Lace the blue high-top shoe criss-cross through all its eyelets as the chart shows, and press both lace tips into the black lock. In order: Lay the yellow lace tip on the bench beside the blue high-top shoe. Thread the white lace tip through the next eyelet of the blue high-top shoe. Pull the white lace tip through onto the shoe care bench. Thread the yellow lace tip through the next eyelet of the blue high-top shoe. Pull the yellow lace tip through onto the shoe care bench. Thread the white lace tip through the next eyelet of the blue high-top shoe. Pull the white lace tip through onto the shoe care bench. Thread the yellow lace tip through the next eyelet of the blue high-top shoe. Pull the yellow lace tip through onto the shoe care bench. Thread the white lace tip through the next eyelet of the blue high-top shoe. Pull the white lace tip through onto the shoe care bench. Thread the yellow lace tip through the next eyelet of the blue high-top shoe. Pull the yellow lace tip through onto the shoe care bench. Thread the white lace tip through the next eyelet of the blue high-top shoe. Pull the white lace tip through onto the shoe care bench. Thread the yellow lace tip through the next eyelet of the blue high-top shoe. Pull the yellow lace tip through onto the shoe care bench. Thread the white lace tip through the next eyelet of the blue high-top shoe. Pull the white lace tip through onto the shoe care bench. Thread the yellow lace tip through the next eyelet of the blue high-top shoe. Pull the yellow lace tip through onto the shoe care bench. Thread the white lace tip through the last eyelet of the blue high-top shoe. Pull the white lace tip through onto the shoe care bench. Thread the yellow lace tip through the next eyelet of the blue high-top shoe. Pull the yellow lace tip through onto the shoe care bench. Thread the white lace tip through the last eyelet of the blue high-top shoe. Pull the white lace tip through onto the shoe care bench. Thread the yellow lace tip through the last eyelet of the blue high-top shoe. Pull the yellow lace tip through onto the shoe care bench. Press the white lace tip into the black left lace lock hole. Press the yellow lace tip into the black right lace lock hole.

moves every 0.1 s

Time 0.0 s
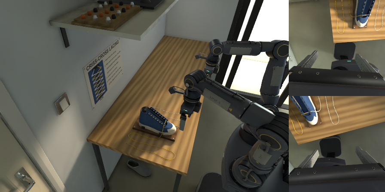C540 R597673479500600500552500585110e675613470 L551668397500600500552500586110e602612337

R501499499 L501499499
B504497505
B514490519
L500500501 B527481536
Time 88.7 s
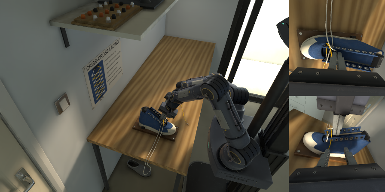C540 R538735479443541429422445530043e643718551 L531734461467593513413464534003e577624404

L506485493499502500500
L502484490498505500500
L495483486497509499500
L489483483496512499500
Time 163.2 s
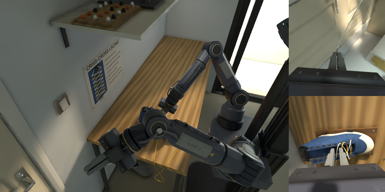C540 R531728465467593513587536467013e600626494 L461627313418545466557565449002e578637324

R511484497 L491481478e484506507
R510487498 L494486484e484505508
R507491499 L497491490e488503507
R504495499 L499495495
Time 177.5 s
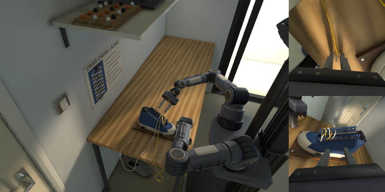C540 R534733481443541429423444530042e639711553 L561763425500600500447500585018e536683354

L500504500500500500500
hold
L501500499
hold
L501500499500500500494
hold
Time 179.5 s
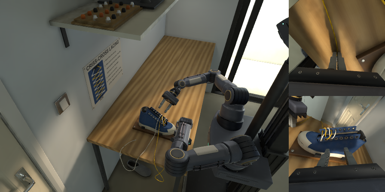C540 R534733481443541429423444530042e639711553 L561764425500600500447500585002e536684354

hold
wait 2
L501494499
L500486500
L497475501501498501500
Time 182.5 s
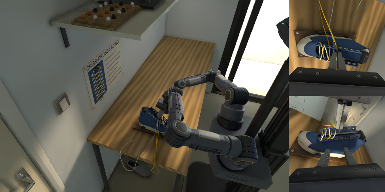C540 R534733481443541429423444530042e640711553 L526727461467593513413464533003e538665376

hold
hold
hold
hold
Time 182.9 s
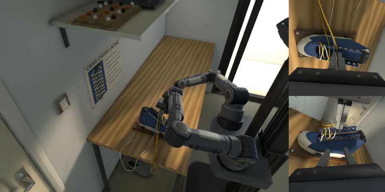C540 R534733481443541429423444530042e640711553 L526727461467593513413464533003e538665376

hold
hold
hold
hold
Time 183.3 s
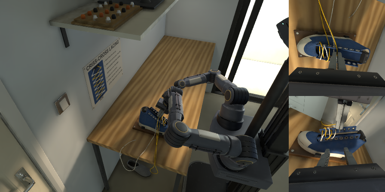C540 R534733481443541429423444530042e640711553 L526727461467593513413464533003e538665376

hold
hold
hold
hold
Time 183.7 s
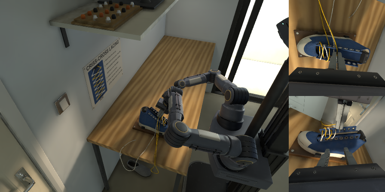C540 R534733481443541429423444530042e640711553 L526727461467593513413464533003e538665376

hold
hold
R501499499500500500494 L500501500
L499502500
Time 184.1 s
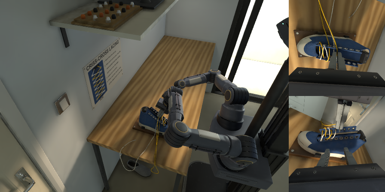C540 R534733481443541429423444530042e640711553 L526727461467593513413464533003e538665376

L497505501
L496507501
L497508501
R500499499500500500494 L500508500
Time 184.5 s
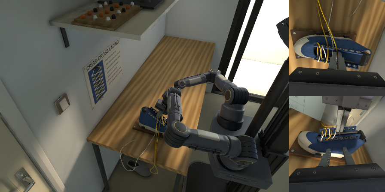C540 R534733481443541429423444530036e640711553 L525730462467593513413464533003e537666377

L503508498
R501499499500500500494 L505507497
L505504497
R501500498500500500494 L503502498
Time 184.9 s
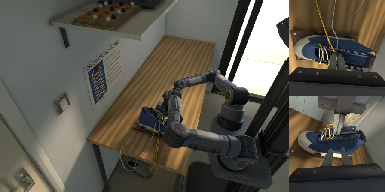C540 R534733481443541429423444530024e640711553 L526733462467593513413464533003e537667377

R499500495
R497499491500500500495 L501500499
R495499485 L502500500
R494499482 L502499502
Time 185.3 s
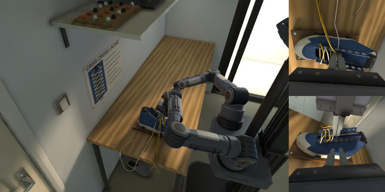C540 R532733478443541429423444530013e637710553 L526733462467593513413464533003e537667377

R495499482 L503499504
R496499486 L503499505
R497499489 L504500506e499505508
R498500493 L503500506
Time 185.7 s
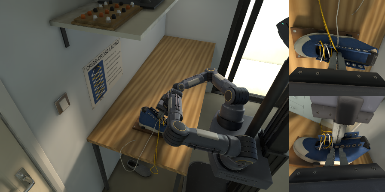C540 R530734472443541429423444530013e632708553 L527733464467593513413464533003e537668379

R499499496 L503499505
L502498503
L502499501
hold
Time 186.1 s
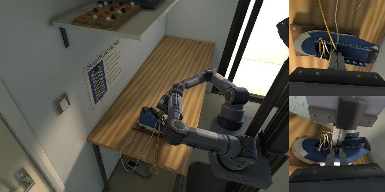C540 R530733471443541429423444530013e631707552 L528733466467593513413464533003e537668381

hold
R501499499500500500496
hold
R501499499500500500496
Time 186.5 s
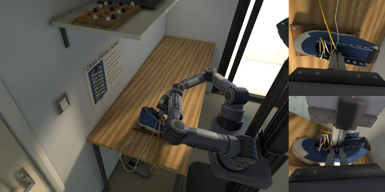C540 R530733471443541429423444530013e631707552 L528734466467593513413464533003e537668381

hold
hold
R501500499500500501497
hold
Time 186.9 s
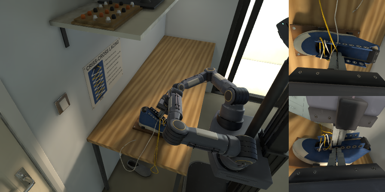C540 R530733471442541429423444530003e631708552 L528734466467593513413464533003e537668381

hold
R500499499
R500499499501500499497
hold
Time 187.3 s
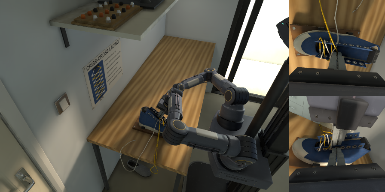C540 R530734471443541429423444530002e631707552 L528734466467593513413464533003e537668381

R501499499500500500500
R501499499500500501504
hold
R500499499500500500500
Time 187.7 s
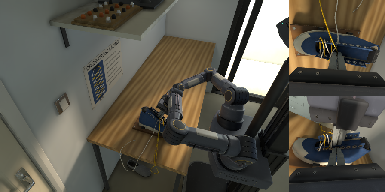C540 R530733471443541429423444530002e631707552 L528733466467593513413464533003e537668381

hold
hold
L501499499500500500510
hold
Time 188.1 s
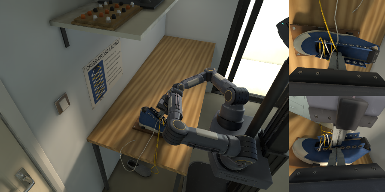C540 R530733471443541429423444530003e631707552 L528733466467593513413464533003e537668381

hold
hold
hold
R502500501 L500499497
